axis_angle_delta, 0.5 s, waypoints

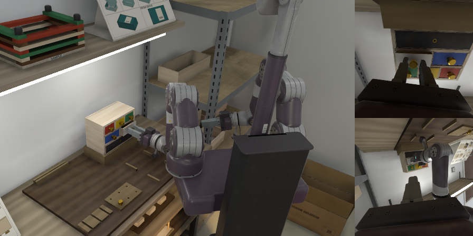R 421 0 211, 26 93 -26, -96 28 1, 0. L 510 314 138, 73 69 0, -68 72 15, 30. Base. Camera -866 490 1042, 83 -23 -51, -22 -97 8

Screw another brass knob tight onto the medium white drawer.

right position: 0.0 0.0 0.0; gripper: 0.0
left position: 0.0 0.0 0.0; rotation: -0.73 -0.68 0.00 62.6
base: 0.0 0.0 0.0
